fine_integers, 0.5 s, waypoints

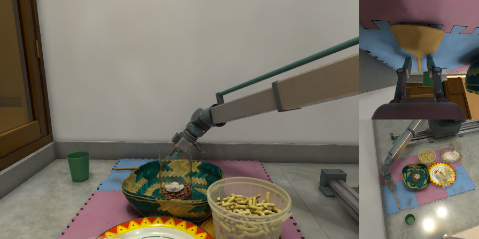R 811 674 28, -7 61 -79, -99 -11 0, 37. Camera -208 555 450, 97 6 -23, 6 -100 -1
81103,67367,2792,-19547,17471,6692,3652

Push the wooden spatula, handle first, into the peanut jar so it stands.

81098,67370,2791,-19376,17531,6647,49
